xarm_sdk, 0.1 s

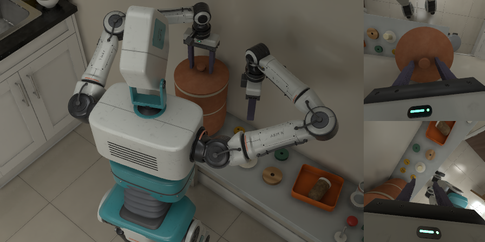R 331 -257 358, 0 0 -100, -97 -23 0, 60. L 491 -1 337, 0 0 -100, 0 100 0, 70. Base. Camera -755 -509 1596, 58 28 -76, 40 -92 -3
right.set_servo_cartesian([331.5, -257.0, 357.6, 179.8, -0.2, -76.8])
right.set_gripper_position(399)
left.set_servo_cartesian([490.7, -1.1, 337.1, 180.0, -0.1, -179.8])
left.set_gripper_position(467)
base.move(0.0, 0.0, 0.0)

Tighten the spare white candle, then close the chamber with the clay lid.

right.set_servo_cartesian([331.5, -257.0, 357.7, 179.8, -0.2, -76.8])
left.set_servo_cartesian([490.2, -0.9, 341.6, 179.9, -0.3, -179.8])
base.move(-0.1, 0.0, 0.0)
